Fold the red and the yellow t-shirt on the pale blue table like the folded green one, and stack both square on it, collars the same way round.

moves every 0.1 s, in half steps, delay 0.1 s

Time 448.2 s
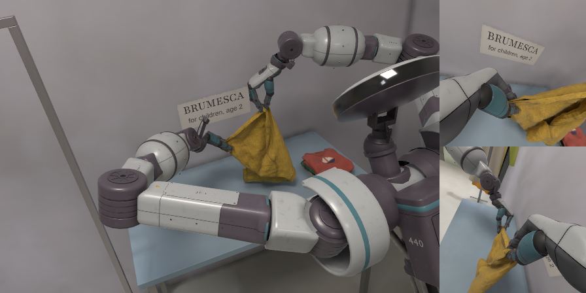C532 R521654560505600500400505506000t522551654i531566656m506561654e657619556 L480688555574565519537486408000t523451654i532435656m509438656e425629410

R511498488498470494500 L494466476495506510500
R511496488500470493500 L495466477494508513500e500492481
R510498486500470493500 L496466479494508513500e499496484
R510498486501470494500 L496466479494506513500e500494486
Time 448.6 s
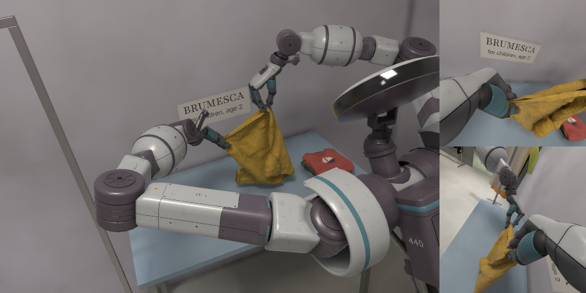C532 R524654558509600502402509485000t522551654i531566656m506561654e655622557 L479682550568572514534485407000t523451654i532435656m509438656e425627406

R510498489501472494500 L498464478495506515500
R511498488501472494500 L499462477495506515500e501490487
R511498488500470493500 L503460479495508515500e500496488
R511498488501470494500 L503462479495506515500e502492496
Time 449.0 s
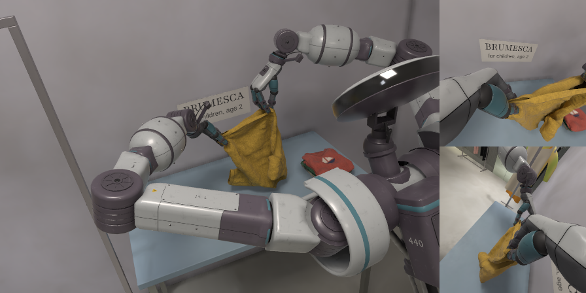C532 R526653556512599505407513465000t522551653i531566656m506561654e652623558 L478674545561579509532486406000t523451654i532435656m509438656e425625403

R510500486501470494500 L501464480495506518500e504484495
R510496486503470493500 L503460479495506518500e503486493
R512498485503470493500 L508460478495506518500e502494499
R510496486503470493500 L508460478496504519500e502492499
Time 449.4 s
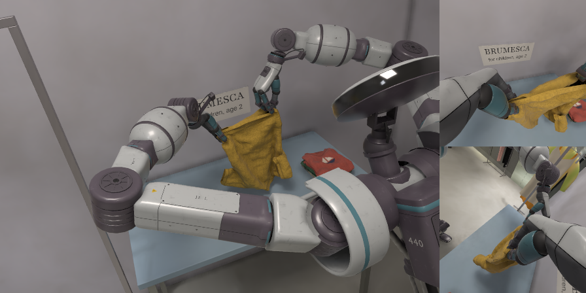C532 R528653553514599509417517446000t522551653i531566656m506561654e649624559 L479667540551586504530487406000t523451654i532435656m509438656e426623402

R511498488504470495500 L509460480496504519500e502490499
R511498488504472495500 L511458484498504518500e503490505
R513500487504472495500 L514460481498506518500e504488507
R510498486504470495500 L515458483497506521500e504488509
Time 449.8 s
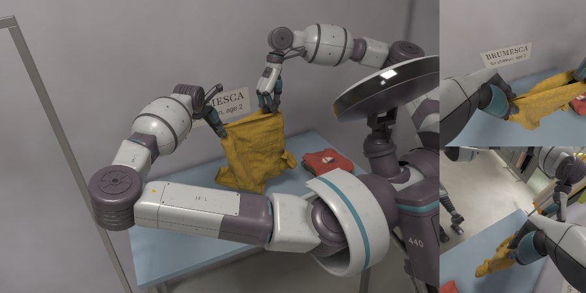C532 R531652551514598515431521431000t522551653i531566656m506562654e646624559 L480659536540592501529489405000t523451654i532435656m509438656e426621402

R511496488504472495500 L512462482498504518500e502494511
R510500489502476496500 L512468485496502517500
R507498493502484496500 L510476489498502511500
R504500495501488497500 L507482493498502508500
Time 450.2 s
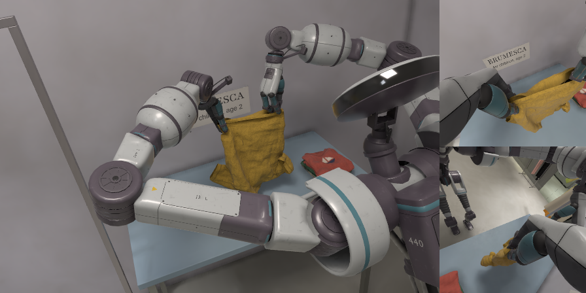C532 R533652549513597520444524421000t522551653i531566656m506562654e644624559 L482653533528596499529491405000t523451654i532435656m509438656e427618404

hold
hold
R500500500 L498500501500500500500
L500500500
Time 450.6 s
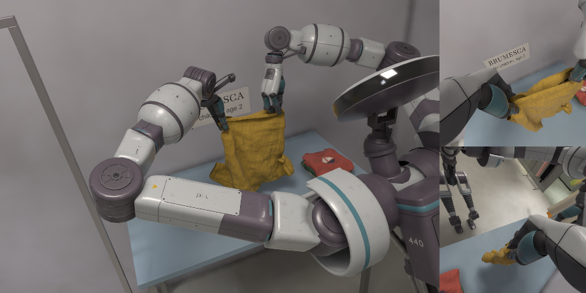C532 R533652549514597520446524419000t522551653i531566656m506562654e643624559 L482652532527596499528491404000t523451654i532435656m509438656e427618404

hold
hold
hold
hold
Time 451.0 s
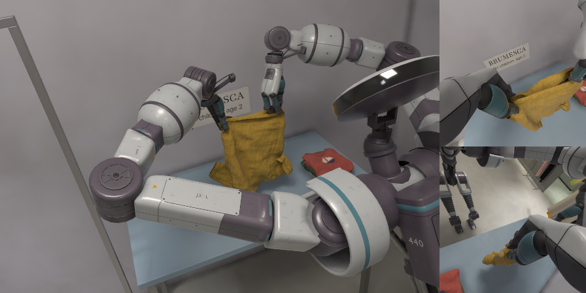C532 R533652549514597520446524419000t522551653i531566656m506562654e643624559 L483652532527596499528491404000t523451654i532435656m509438656e427618404

hold
hold
hold
hold
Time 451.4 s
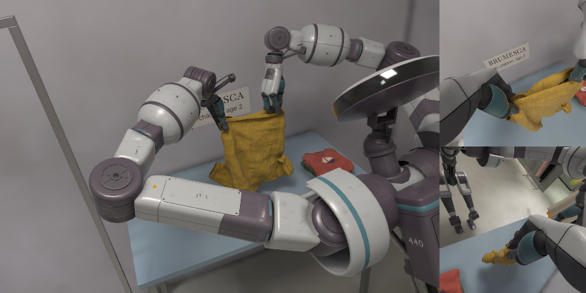C532 R533652549514597520446524419000t522551653i531566656m506562654e643624559 L483652532527596499528491404000t523451654i532435656m509438656e427618404

hold
hold
hold
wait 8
R503500493 L503500493
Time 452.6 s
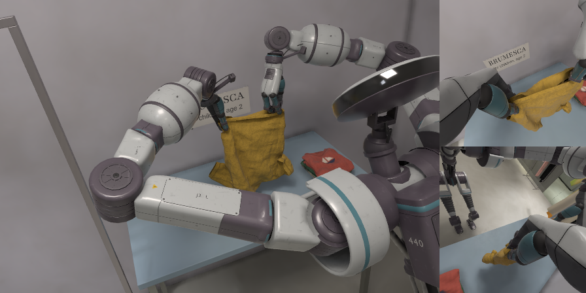C532 R533652549514597520446524419000t522551653i531566656m506562654e643624559 L483652532527596499528491404000t523451654i532435656m509438656e427618404

R506500484 L507500486e497512495
R510500472e513494499 L511498474e493524490
R516500461e515494497 L517500463497500499500
R518498455e519494497 L519498456
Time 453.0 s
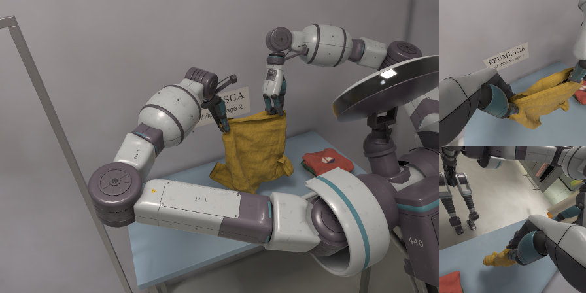C532 R535652544514597520446524420000t522551653i531566656m506562654e646623559 L485652528527596499528491405000t523451654i532435656m509438656e426621402

R521500451e522498498 L521498451497500499500
R521500448e521492496 L522498450497500499500
R521500448 L522498450496500498500
R521500448 L522500450e496518476
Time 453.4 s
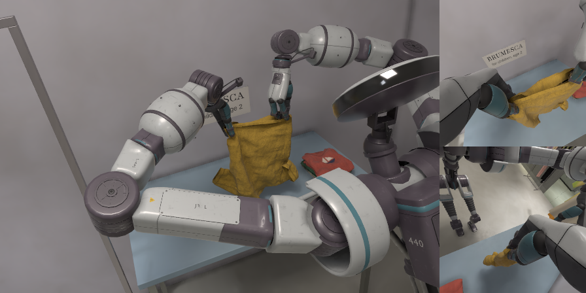C532 R539652533514597521446525420000t522551653i531566656m506562654e650622558 L489652518527596497529489405000t523451654i532435656m509438656e426622395

R520502449 L521500451494502499500e493524478
R518502450 L521500451e496520479
R518502450 L521498451
R520504449 L520502449497500499500
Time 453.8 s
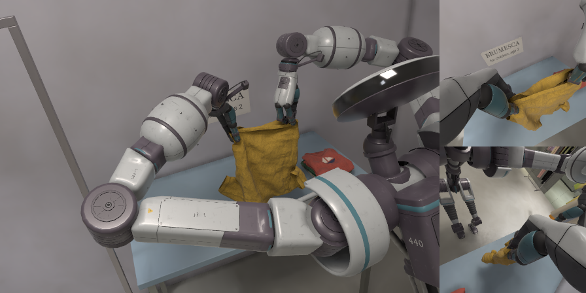C532 R543653523514597521446525420000t522551653i531566656m506562654e653622558 L493652507528596495528487405000t523451654i532435656m509438656e425626390

R522504445 L521502448496500498500
R522508443e514492496 L524508444
R523514440e514492496 L524514442
R523520440e512496497 L523520440497500499500
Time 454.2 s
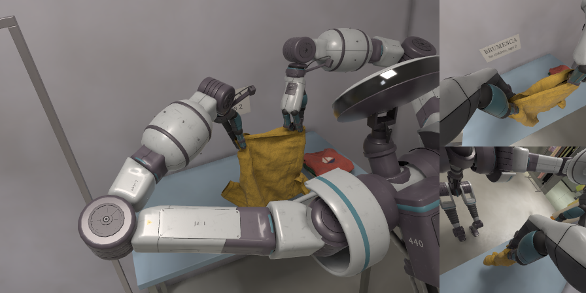C532 R548654512514597521446525420000t522551653i531566656m506562654e656620557 L498653496528596494528486405000t523451654i532435656m509438656e425629383

R520524442e509502499 L521524444494500499500
R518526450 L518526450e500528474
R513528461 L513528461
R508532476 L505532475497500499500
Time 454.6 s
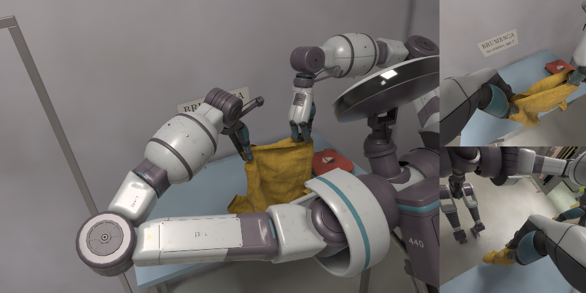C532 R552659501514597521446525420000t522551653i531566656m506562654e657621557 L502659486529596492528484405000t523451654i532435656m509438656e425634376

R501538487 L501536487496502500500
R496546498 L498546497494502502500
R495554503e499522506 L495554503
R491558508 L491558508496500500500
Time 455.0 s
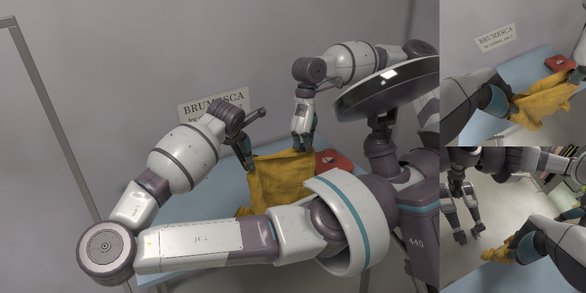C532 R552669500514597520446525420000t522551653i531566656m506562654e657625558 L502668484528595489528481406000t523451654i532435656m509438656e425637375

R492556510 L490556511496500500500
R492552513 L492550513495500503500
R491542520 L490542518
R490534528 L490534528498500501500
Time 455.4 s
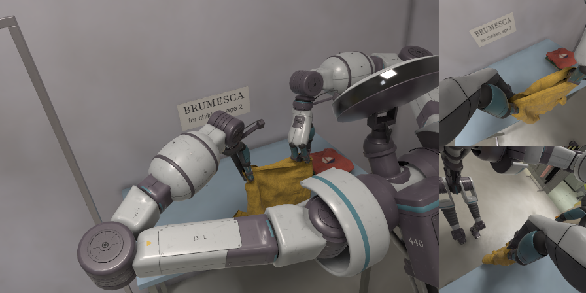C532 R550679502514597520446524419000t522551653i531566656m506562654e656631559 L500678487527595486528479406000t523451654i532435656m509438656e424639377

R485530536e499514503 L485530536497500499500
R481526544 L481526544
R479524549 L477526548498500501500e498492537
R480524554 L476524551
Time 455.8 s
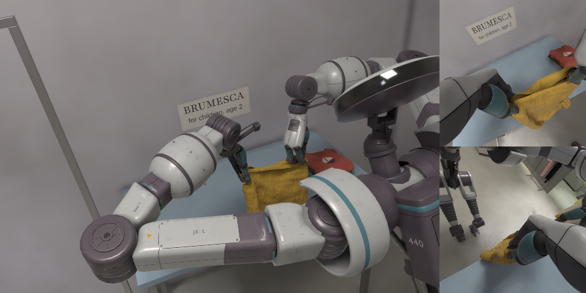C532 R546684511514597520446524419000t522551653i531566656m506562654e656635560 L496684495527595484528477407000t523451654i532435656m509438656e423640383

R480524554 L477524553498500501500
R479524552 L479526552498500501500
R479526549e489510502 L479526549498500501500
R480528546 L480526546498500501500
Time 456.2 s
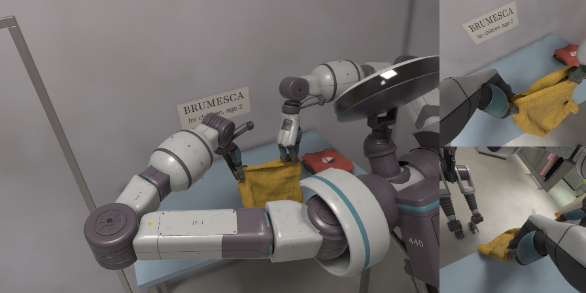C532 R542690521514597519446524419000t522551653i531566656m506562654e654639561 L491689506526595483528475407000t523451654i532435656m509438656e422639392

R481528544 L481528544498500501500
R482530542 L481530544498500504500
R481528544 L481528544498502504500
R483528544 L482530542
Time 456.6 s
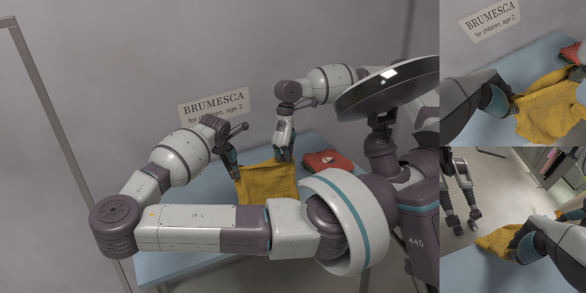C532 R538695530514597519446524419000t522551653i531566656m506562654e652643561 L487694515525595480527474407000t523451654i532435656m509438656e422640400

R482528542e485512503 L481530541498500501500e501498535
R484526539e489510502 L482528538498500501500
R486524533e487506501 L484522534
R490518525e491506501 L489518524499500503500
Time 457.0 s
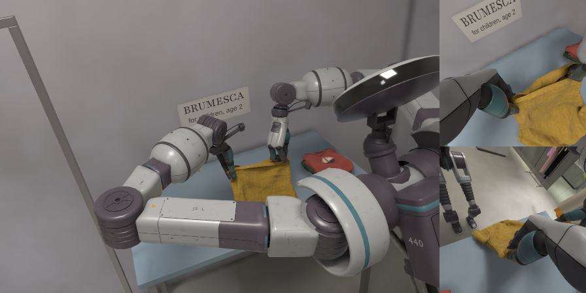C532 R534701538514597519446524419000t522551653i531566656m506562654e649645562 L484700522525595479527472408000t523451654i532435656m509438656e423640407

R492510517e491506501 L494510516
R497506507 L497506507
hold
L500498500
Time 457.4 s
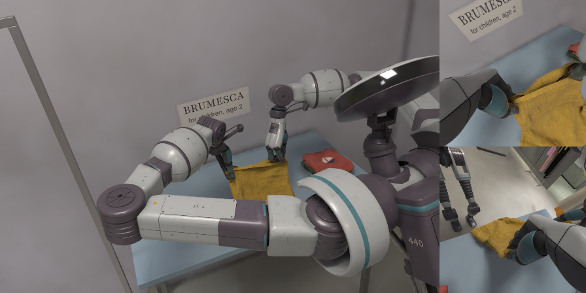C532 R533702541514597520446524419000t522551653i531566656m506562654e648646562 L483702525523595479527472408000t523451654i532435656m509438656e423640409

hold
hold
hold
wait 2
R497502507 L498502504
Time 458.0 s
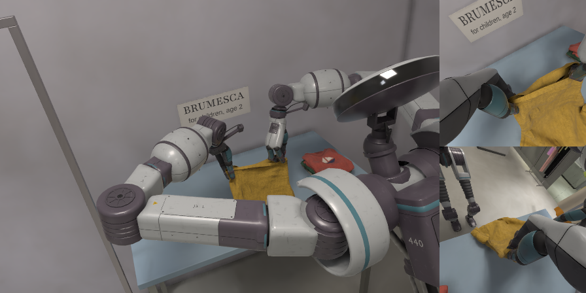C532 R533702541513597520446524419000t522551653i531566656m506562654e649646562 L483702525523595479527473408000t523451654i532435656m509438656e423640409

R494506513 L496506512
R491514523 L491514523497500499500
R488518529 L486518530
R486522538502500499500 L483522537
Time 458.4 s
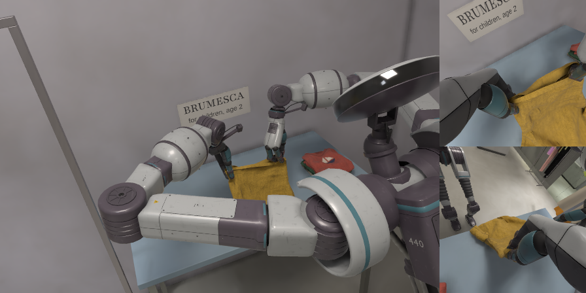C532 R532705544513597520446524419000t522551653i531566656m506562654e647648562 L481704529524595478527471408000t523451654i532435656m509438656e423641413

R484524541 L484524541498500501500
R482526542e479508501 L482526542
R482524542e479508501 L482524542498500501500
R482524542e484508501 L481526541
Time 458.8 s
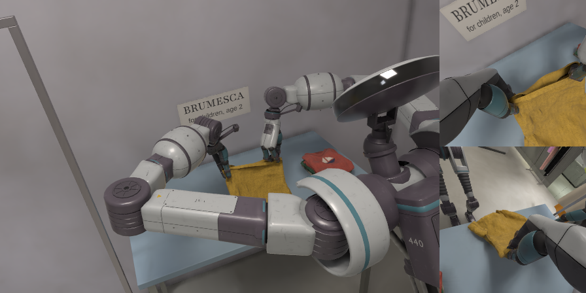C532 R528709553514597520446524419000t522551653i531566656m506562654e643650563 L478709537523594476527470409000t523451654i532435656m509438656e424642420

R484526541 L481526541
R482526542 L482526542498500501500e507500533
R483526540 L482526542
R484528541 L482526542498500501500
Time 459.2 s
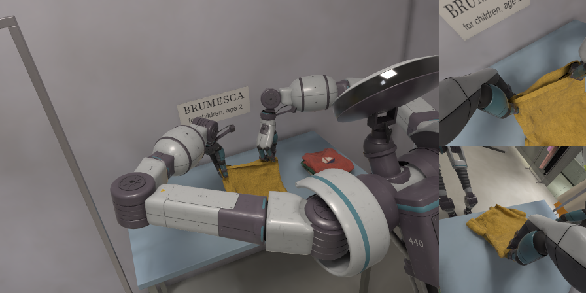C532 R524715561514597520446524419000t522551653i531566656m506562654e639653563 L474714545523594475527469409000t523451654i532435656m509438656e426643428

R484526541 L481526541
R482526542e476510499 L481526541498500501500
R482526542e471508500 L481526541
R482526542e473510499 L482526542498502501500
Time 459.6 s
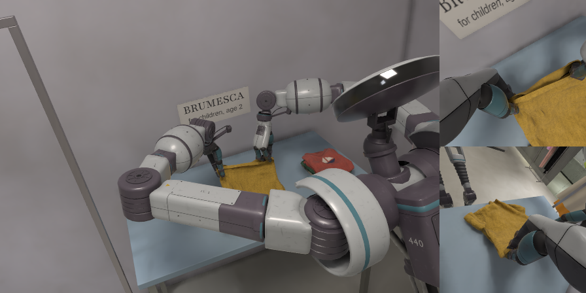C532 R521720570514597520446524419000t522551653i531566656m506562654e633656563 L470719554523594473527468409000t523451654i532435656m509438656e428646436

R484528541e473514499 L481530541
R484526541e473512499 L482526542498500501500
R483528540 L483528540
R483530537 L483530537498500501500
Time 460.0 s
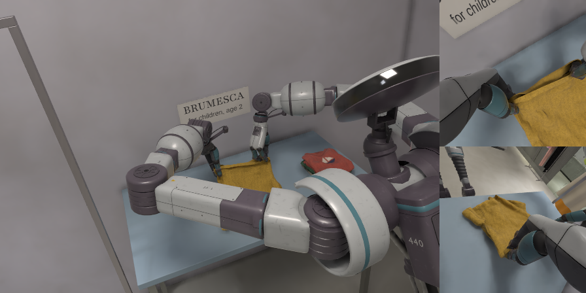C532 R517726578514597520446524419000t522551653i531566656m506562654e627659562 L467725563523593472527466410000t523451654i532435656m509438656e431649444

R483530537 L480532535498500501500
R483534532 L482534535497500499500
R484536534 L483538532497500499500e517512534
R485540531 L485540531497500499500
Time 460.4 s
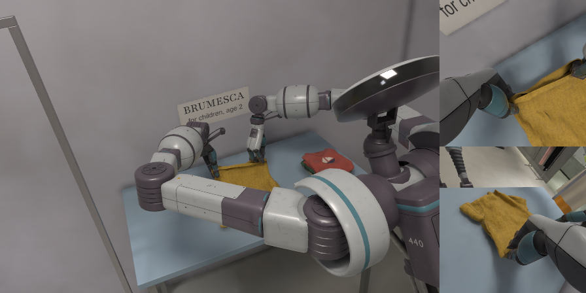C532 R513732585514597520446524419000t522551653i531566656m506562654e621663561 L463732569523592469526464411000t523451654i532435656m509438656e435652451

R486542530 L484540530498500501500
R486544523e474518493 L486546523496500500500
R490544518e475516495 L489546519
R494544513e482518495 L493544514497500499500
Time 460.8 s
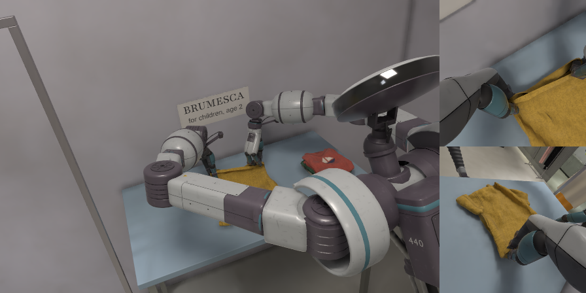C532 R511741591514597520446524419000t522551653i531566656m506562654e615667560 L460741575524591467526461412000t523451654i532435656m509438656e438657458

R498540511 L495540510497500499500
R500532507 L497532507497500499500
R499520506 L498520504497500499500
R500510500
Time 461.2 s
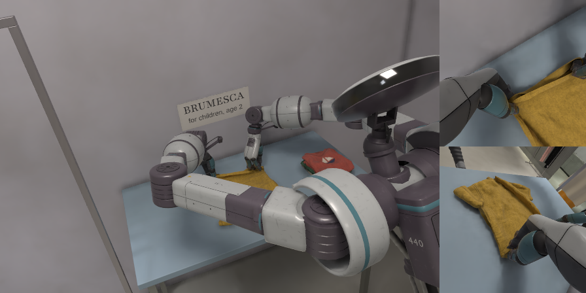C532 R510748592514597520446524419000t522551653i531566656m506562654e613671559 L459747576524590465526459413000t523451654i532435656m509438656e441661461

L500502500
hold
R500500500
hold
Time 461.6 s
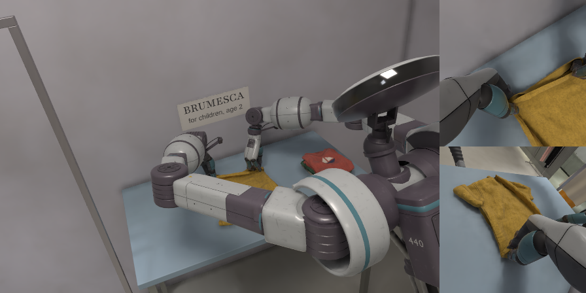C532 R510748592513597520446524420000t522552653i531566656m506562654e613671559 L459748576524590465526459413000t523451654i532435656m509438656e441661461

Rt504533485i497477489m500490494 Lt502464484m498512493
R501500502t502520491i498488494m500499497 L501500502504500502500t501477490i497511494m497504495
R502500503498500501500t500494498i498509499m500517501 L499500503508500502500t499504497i498489500m498485500
R503500505497500502500t500477500i499523499m501523501 L499502503509500503500t499520499i499478499m498476501
R504502507497500502500t500470501i499523499m501520500 L498502504509500503500t499527500i499478500m499471501
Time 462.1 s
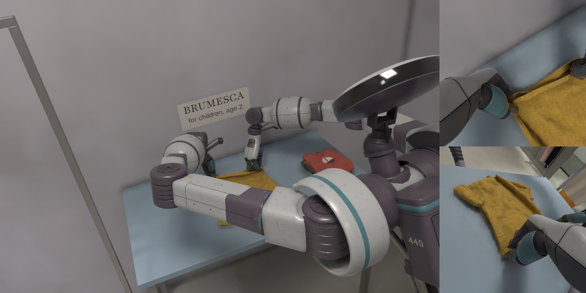C532 R510748593513597519446523419000t521551652i530570655m506570654e613671559 L459748577523592468526462411000t522450652i530430655m507431654e440661459

R504502507497500502500i499519500m500517500 L499502506509500503500t499523501i500481499m499482499
R504500507497500502500t500490500i499507500m500509500 L498502504510500501500t500510500i500492500m500493499
R503500505497500502500 L499502503510500501500t500502500i500498500
R503500505t500501500 L499502503509500503500
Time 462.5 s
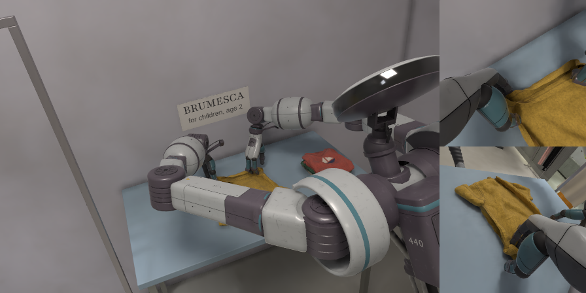C532 R511749594511598517445520419046t521524653i529591654m506590654e613672559 L459748578522594474527469409046t521475653i530408655m506409654e438661457

R505502504497500502500 L500502504509500503500
R506502506 L499504506509500503500e495496492
R504502507497500502500 L499504506510500501500
R504500507497500502500 L499504503511500502500
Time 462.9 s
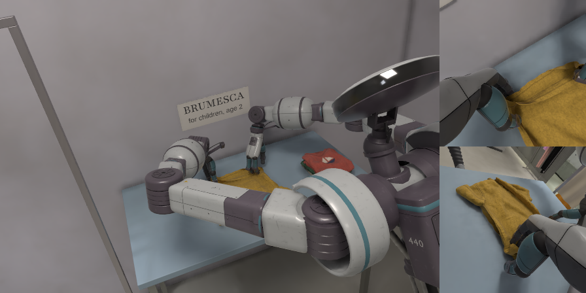C532 R512749595510598515445518418046t521525653i529591654m506591654e614673559 L459749579519596480528475407045t521475653i530409655m506410654e437661455

R503500505497500502500 L497504502509500503500
R503502505 L499504503509500503500
R503502505497500502500 L500504504508500502500m499498500
R504502507 L499504506508500502500
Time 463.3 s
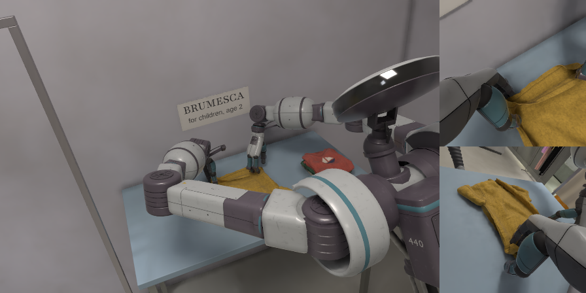C532 R513749596509599513445516418046t521525653i529591654m506591654e614674558 L458749580517598487528483406045t521475653i530409655m506410654e436662453

L498502504506500501500
hold
Lm500498501
hold
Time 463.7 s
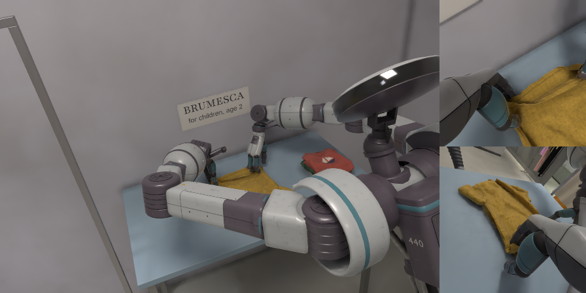C532 R513749596508599512445514418046t521525653i529591654m506591654e614674558 L458750581516598490528486405046t521475653i530409655m505409654e435662452

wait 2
R500500504 L498502501503500501500
R502500511 L496500505508500502500
R502498518 L492498510515500505500m501498501
R504498524 L488498515520500506500m501499501
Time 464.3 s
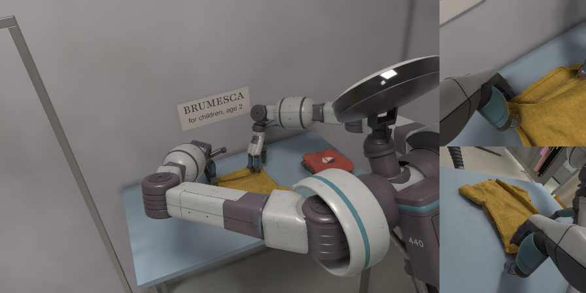C532 R513749598508599512445514418046t521525653i529591654m506591654e613674558 L457749582515599494528490405046t521475653i530409655m505408655e435663450

R505498530 L486498519520502506500m500501500e494504487
R507498536 L484500523518502505500
R507498541500500500500 L481498529514500503500
R508500542 L481502529
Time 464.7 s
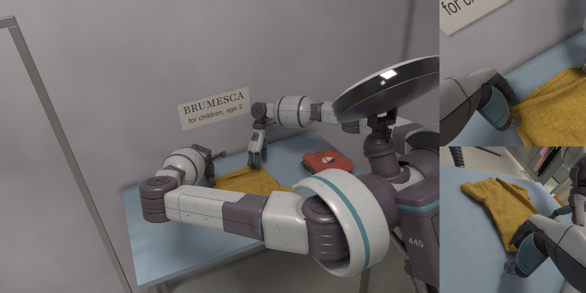C532 R514748604508599512445514418046t521525653i529591654m506591654e608674557 L454749586511599507528503404046t521475653i530409655m506409655e434664449

R507500536 L481498526503500501500
R508496528502502499500e482486498 L483494521503502501500
R508482519503502498500 L484482515500502500500
R507466515505504497500 L485468510497504499500
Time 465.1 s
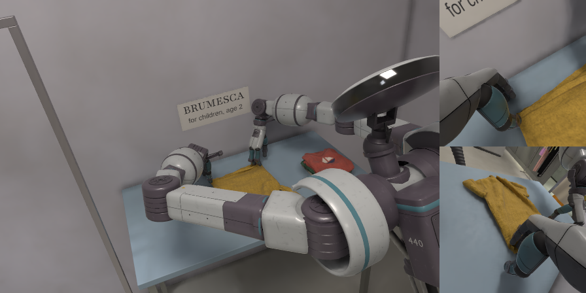C532 R516748611508599512444514418046t521525653i529591654m506591654e604672556 L450748591511599509527506404046t521475653i530409655m506409655e435665452

R507456510505506497500 L487458506497504499500
R507458507503506498500 L487458501497506499500e498476501
R509464503502508499500 L488464496496506500500
R511468498500508500500 L488470493497508502500
